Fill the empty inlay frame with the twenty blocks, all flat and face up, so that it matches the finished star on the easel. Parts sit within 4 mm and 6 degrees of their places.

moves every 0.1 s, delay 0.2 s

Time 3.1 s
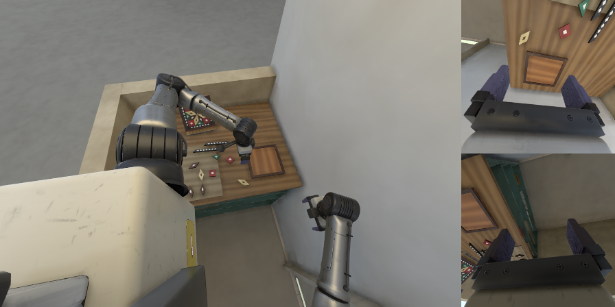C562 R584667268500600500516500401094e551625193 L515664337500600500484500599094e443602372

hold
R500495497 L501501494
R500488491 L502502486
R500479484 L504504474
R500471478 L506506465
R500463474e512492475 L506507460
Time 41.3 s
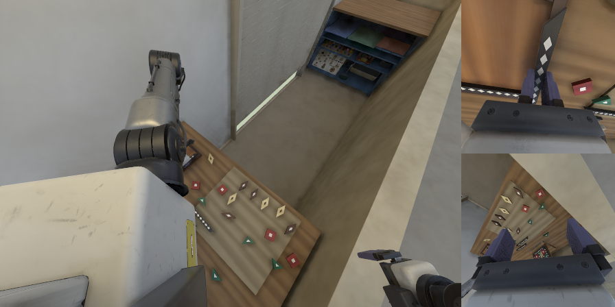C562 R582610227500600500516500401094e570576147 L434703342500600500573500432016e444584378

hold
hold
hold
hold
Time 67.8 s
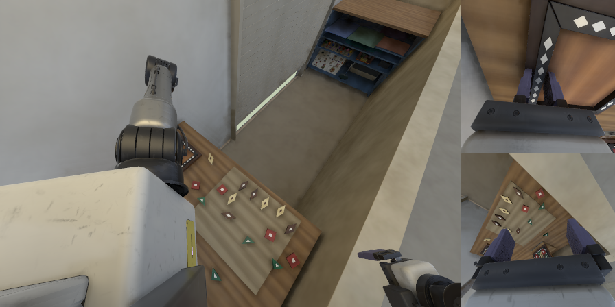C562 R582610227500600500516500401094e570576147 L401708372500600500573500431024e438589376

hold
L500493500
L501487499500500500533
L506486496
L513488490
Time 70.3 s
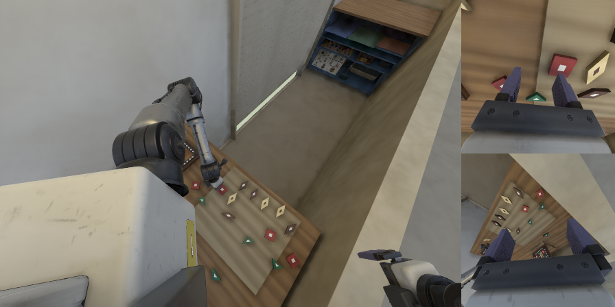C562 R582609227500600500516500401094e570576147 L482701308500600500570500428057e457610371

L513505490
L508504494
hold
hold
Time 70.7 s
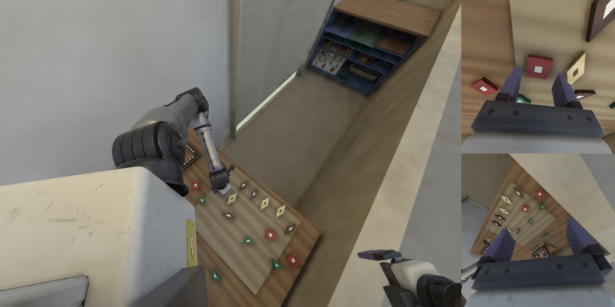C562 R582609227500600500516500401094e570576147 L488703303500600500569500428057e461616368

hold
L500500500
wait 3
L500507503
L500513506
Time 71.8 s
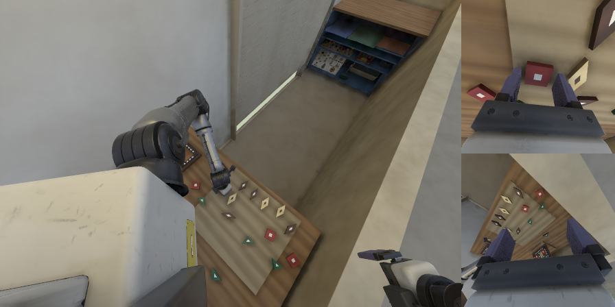C562 R582609227500600500516500401094e570576147 L489708304500600500569500428057e461618367

L499502501
hold
L500500500500500500460
L500500500500500500460
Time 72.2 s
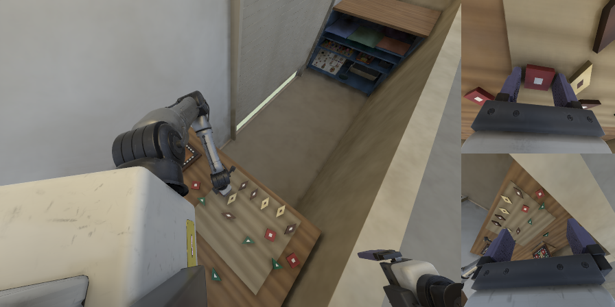C562 R582609227500600500516500401094e570576147 L488709304500600500569500428057e461618367

L500500500500500500460
hold
L500500500500500500460
L500500500500500500490
L500500500500500500490
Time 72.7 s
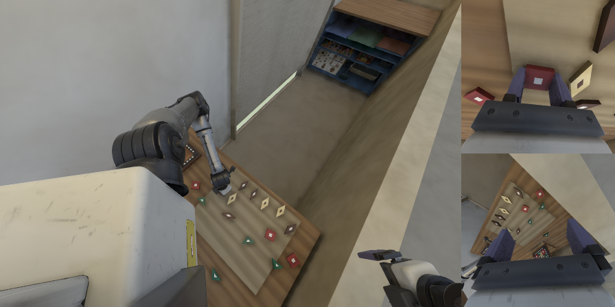C562 R582609227500600500516500401094e570576147 L488709304500600500569500428043e461618367

L500500500500500500490
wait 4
L500493500
L499486501
L495483506
L489485512
L480487520
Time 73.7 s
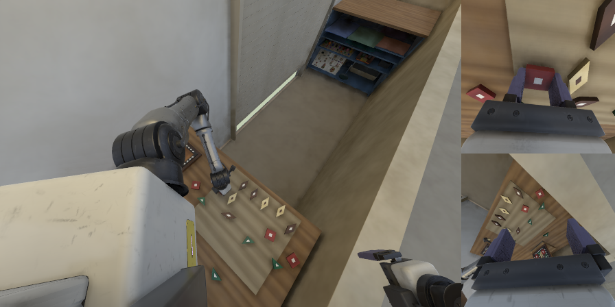C562 R582609227500600500516500401094e570576147 L488704305500600500569500428043e460615369

L473489526499499500500
L468493532
L464498536500499500500
L462500538
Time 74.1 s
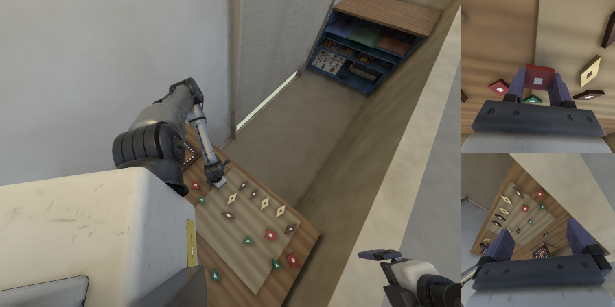C562 R582609227500600500516500401094e570576147 L477700316500600500570500428043e453601375

L462500538500499500500
L462500539
L462500538500499500500
L462500538500498500500
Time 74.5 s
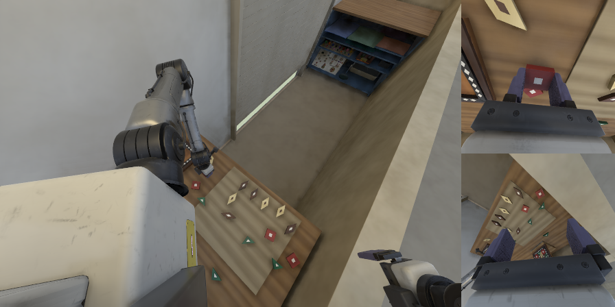C562 R582609227500600500516500401094e570576147 L462700330500600500571499429043e447587378

L463500537
L466501534500499501500
L471504530
L477506524
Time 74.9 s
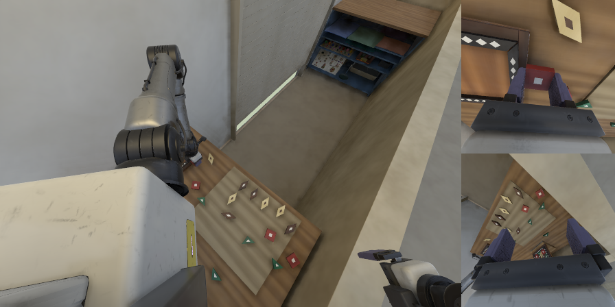C562 R582609227500600500516500401094e570576147 L446700347500600500572499430043e445578379

L482507517501499500500
L488506511
L493504507
L497502503
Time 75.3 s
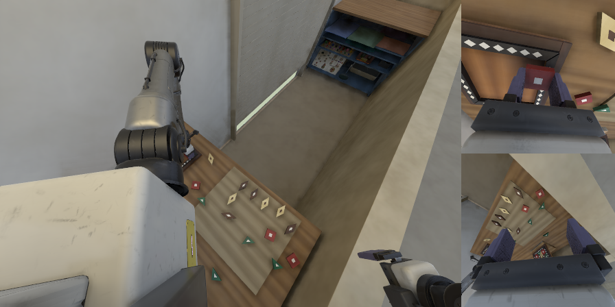C562 R582609227500600500516500401094e570576147 L436703357500600500573500431043e445578379

hold
L500500500
hold
hold
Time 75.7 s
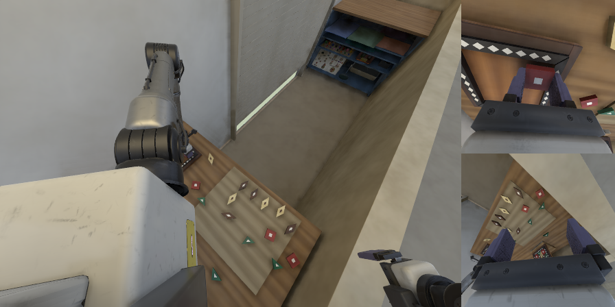C562 R582609227500600500516500401094e570576147 L436703357500600500573500431043e445579379

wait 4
L500502499
L500504499
L500506499
L500506500
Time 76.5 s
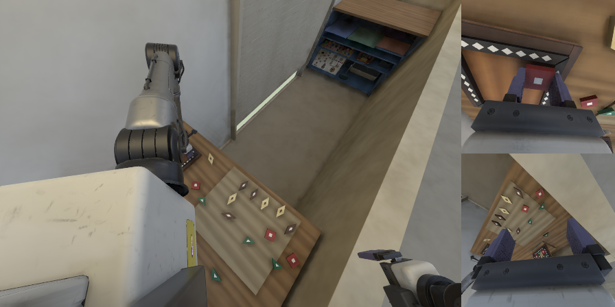C562 R582609227500600500516500401094e570576147 L436704357500600500573500431043e444579379

L501505500
L502503501
L503502501
L503501500
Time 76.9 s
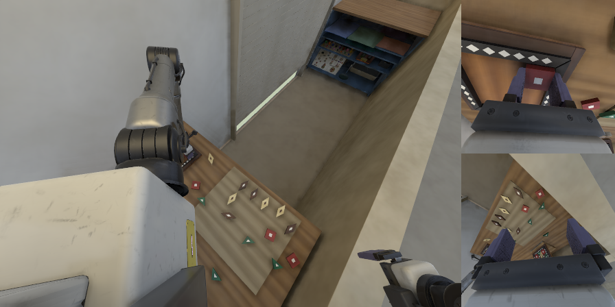C562 R582609227500600500516500401094e570576147 L436706357500600500573500431043e444581379

hold
hold
hold
hold
hold
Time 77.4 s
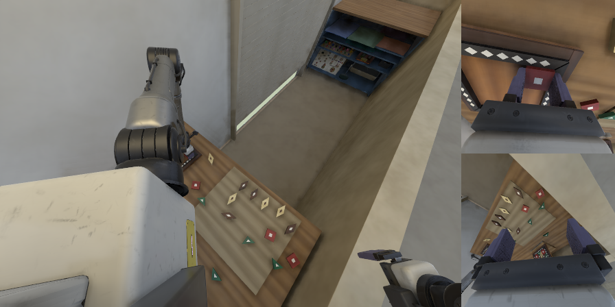C562 R582610227500600500516500401094e570576147 L437706357500600500573500431043e445582379

hold
L501501499
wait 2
L501500499
L501500499499500499514
L501500499499500499508
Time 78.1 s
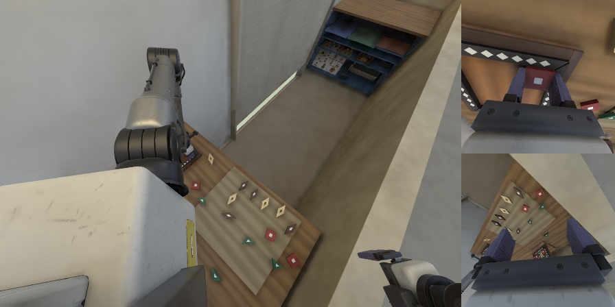C562 R582610227500600500516500401094e570576147 L437707357500600500573501431043e444582378

hold
hold
hold
hold
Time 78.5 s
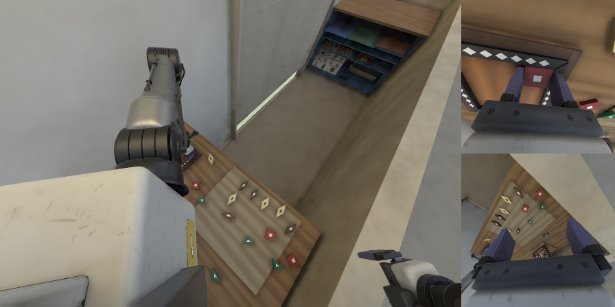C562 R582609227500600500516500401094e570576147 L437707357501600500573499431057e444582378

hold
hold
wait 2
L500494500
L501488499500500501506
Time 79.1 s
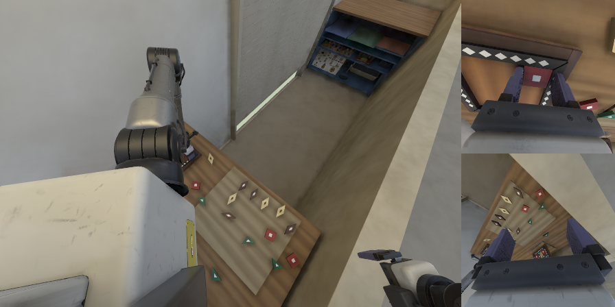C562 R582609227500600500516500401094e570576147 L437707357501600500573499431051e444582379

L505488495
L512491489500499500500
L520493481500498499500
L527494475500498500500
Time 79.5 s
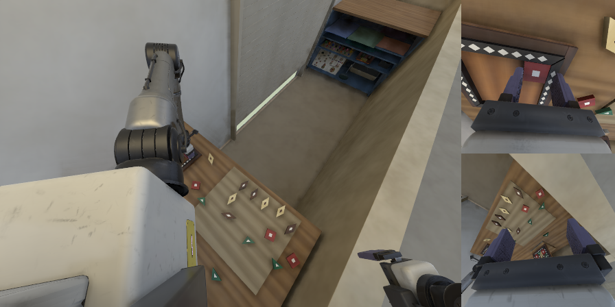C562 R582610227500600500516500401094e570576147 L438702356500600500573500431054e445578379

L533496469500498500500
L537499464500497500500
L538500462500497500500
L538500463500497500500
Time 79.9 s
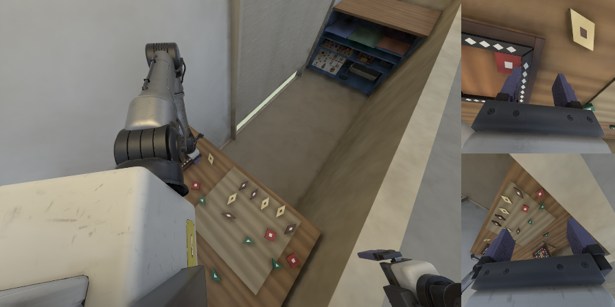C562 R582609227500600500516500401094e570576147 L451700344500600500575500434057e446581379

L538500463500497500500
L539501463500497500500e514532494
L539501462499497500500
L539500463500497499500
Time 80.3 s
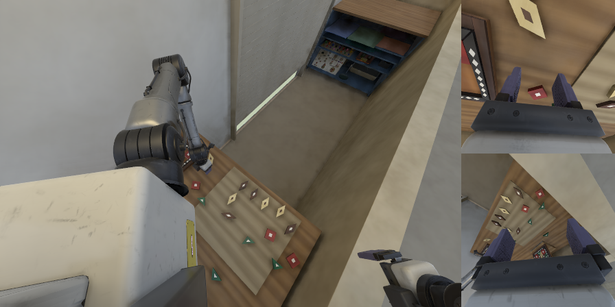C562 R582609227500600500516500401094e570576147 L469700326500600500578500438057e450593377

L538500463500497500500
L538500463500497500500
L539500463500497500500
L539500463500497500500
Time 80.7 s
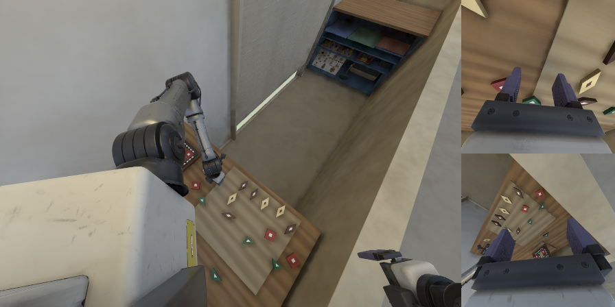C562 R582610227500600500516500401094e570576147 L484700312500600500581500441057e458609372

L538500463500498500500
L538500463500498499500
L538500463500497499500
L539500463500497500500
